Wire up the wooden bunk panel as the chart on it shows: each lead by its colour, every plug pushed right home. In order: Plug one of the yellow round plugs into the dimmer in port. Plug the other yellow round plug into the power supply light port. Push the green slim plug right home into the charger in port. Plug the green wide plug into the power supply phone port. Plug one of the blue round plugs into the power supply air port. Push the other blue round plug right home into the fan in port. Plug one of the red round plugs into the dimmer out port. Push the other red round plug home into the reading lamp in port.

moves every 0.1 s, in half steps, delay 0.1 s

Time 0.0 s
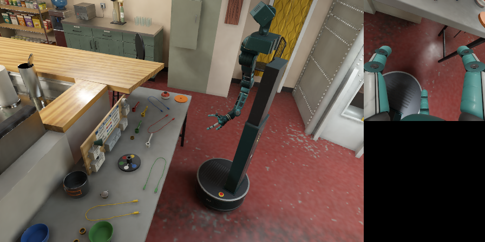C538 R594804640434569529547509588148t500416653i573542653m427542653e655705661

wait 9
R500498500
R498484499504500498500t500506500i495497500m505497500
R496466495508500496500t500512500i490494500m510494500
R492448490513500492500i490494500m510494500
R490438486518500488500t500509500i491495500m509495500
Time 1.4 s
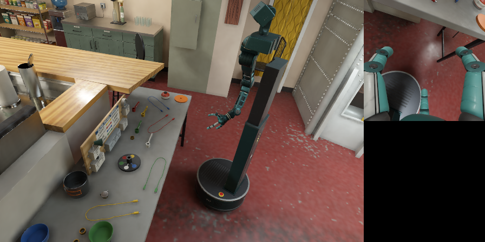C538 R594801640435570531548506588140t500422653i568539653m432539653e656703663

R488430482520500487500t500506500i491495500m509495500
R486420486524496489500t500505500i491495500m509495500
R486412493530492491500t500505500i491495500m509495500
R486418514535480497500t500507500i491495500m509495500
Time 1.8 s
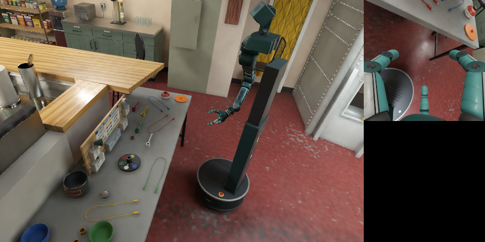C538 R592787637441570540547490588115t500432653i556533653m444533653e658698669

R483432544542466506500t500508500i490495500m510495500
R474448576545452515500t500508500i490494500m510494500
R458462597544444524500t500508500i490494500m510494500
R444468602536446526500t500508499i490494495m510494495
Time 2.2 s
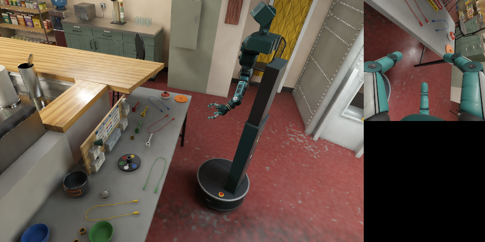C538 R588771645429556544528465590093t500441653i546526653m454526653e650689682

R456480567521466519500t500508499i490494490m510494490
R481492526509486508500t500508500i490494486m510494486
Rt500511496i490494488m510494488
Rt500512492i490494492m510494492
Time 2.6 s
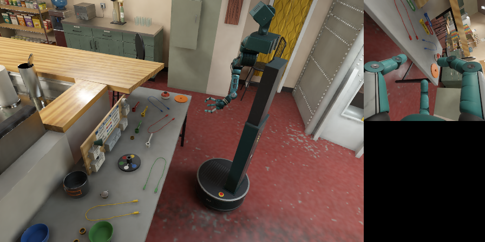C538 R579767659413539531509453588066t500450652i532519644m468519644e634680691

Rt500511489i491495497m509495497
R500500500t500512488i497498499m503498499
Rt500511492i497498500m503498500
Rt500509495
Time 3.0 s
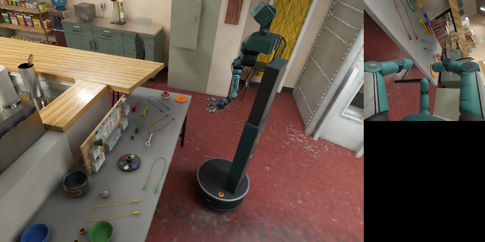C538 R579766659413539531510452587041t500465641i522513637m478513637e635680691

Rt500506498
R502500497t500503500
R503502492t500497501i494496497m506496497
R504504486502498501500t500502500i499500500m501500500
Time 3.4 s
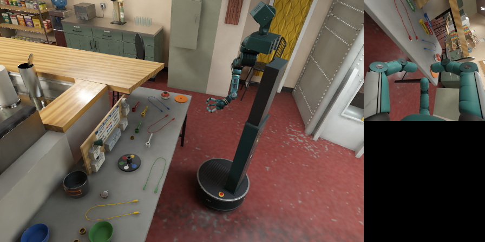C538 R579767659413539531510452587032t500475636i521512637m479512637e635680691

R504504479502494504500
R507504471504492505500
R508506462506492506500
R508506455506490506500
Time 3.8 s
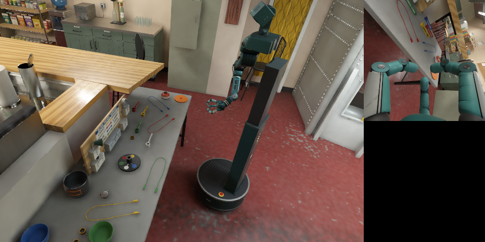C538 R580767655411536529508451587029t500476637i520511636m480511636e639682689

R506504447506488509500
R504502440509486511500
R499502432513486513500
R494500426513484516500
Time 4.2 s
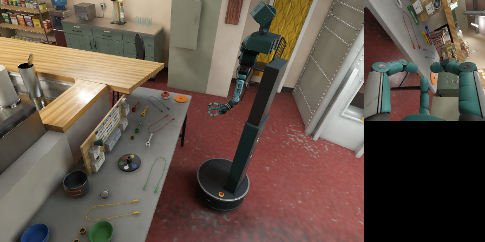C538 R581768645408530524505448585030t500476636i520511636m480511636e648689682

R486496419515484517500
R481492416518482519500
R471488414523482523500
R464486414528482523500
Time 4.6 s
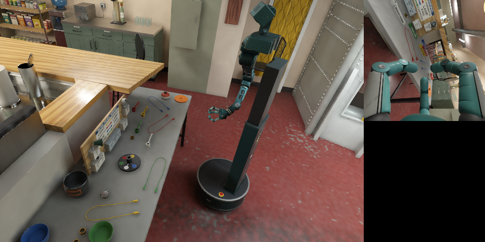C538 R579767627402515515502438578030t500476636i520511636m480511636e658698669

R452484413530482524500
R443484419534484525500e509544410
R431482423541484525500e503544404
R421482434546484525500e496542401
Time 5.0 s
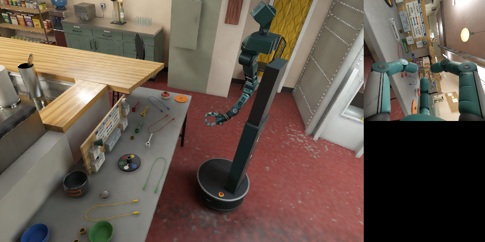C538 R571764611400497505505425566030t500476636i520511636m480511636e663707651

R415482444549484523500e480540407
R405486459553486521500
R398490476557488519500
R393496492561488514500
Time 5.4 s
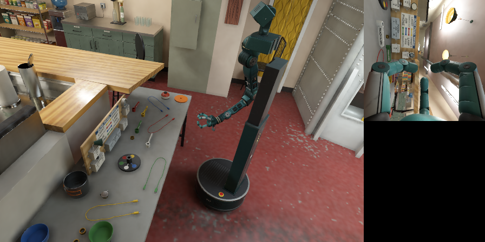C538 R552759597403479488516407534030t500476636i520511636m480511636e659716632

R389504505565484507500
R387512519569480500500
R395516532571472494500
R413520538567464489500
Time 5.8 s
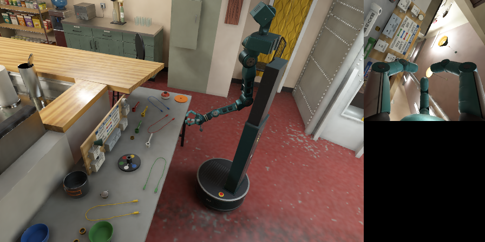C538 R529759596407482467522403491030t500476636i520511636m480511636e644722619

R437520540560458485500
R463516538553456482500
R484510539547454483500
R500504540542452484500
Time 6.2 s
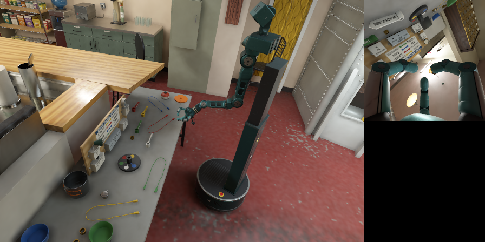C538 R515764603421510440522413456030t500476636i520511636m480512636e626723617

R514502545537450484500
R527502546535448483500
R536502550535444483500
R547504552535442480500
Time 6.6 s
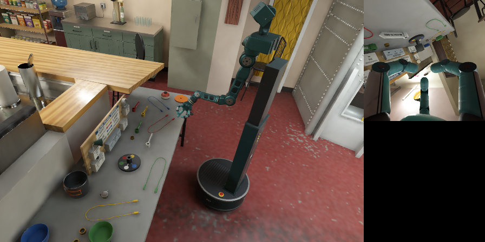C538 R518765612449537423531424443030t500476636i520512636m480512636e614722622

R553506554532442478500
R554506552530444477500
R553504550529446474500
R551500546528448473500
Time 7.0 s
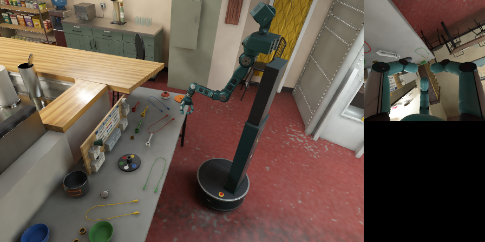C538 R529767623488560421545432441030t500476636i520512636m480512636e603719629

R546496543523450472500
R540492538519456474500
R535488535517462475500
R528486530514466478500
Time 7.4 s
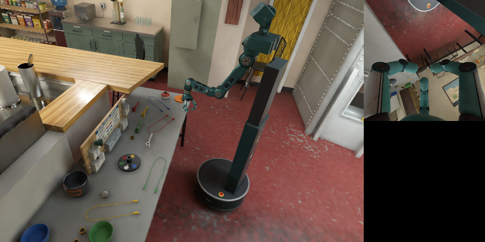C538 R540767633526572435552433447030t500476636i520512636m480512636e594716633

R521486526512472482500
R516486520510478485500
R512488515506484487500
R506492509503490492500
